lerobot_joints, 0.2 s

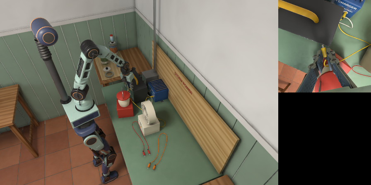R joints 37 20 41 127 -17 29 -11, 442 18 1018, 16 8 -98, 45 -89 0, 13. Torso joints 437. Base. Camera -112 -1129 2149, 35 64 -69, 85 -53 -5
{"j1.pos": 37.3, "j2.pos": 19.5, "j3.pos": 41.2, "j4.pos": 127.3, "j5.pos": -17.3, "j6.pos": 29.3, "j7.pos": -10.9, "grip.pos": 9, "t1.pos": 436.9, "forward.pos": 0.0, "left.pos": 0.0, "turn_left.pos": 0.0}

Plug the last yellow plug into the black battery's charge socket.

{"j1.pos": 27.5, "j2.pos": 18.2, "j3.pos": 38.7, "j4.pos": 130.4, "j5.pos": -18.7, "j6.pos": 26.7, "j7.pos": 0.4, "grip.pos": 0, "t1.pos": 436.9, "forward.pos": 0.2, "left.pos": -0.1, "turn_left.pos": 0.0}
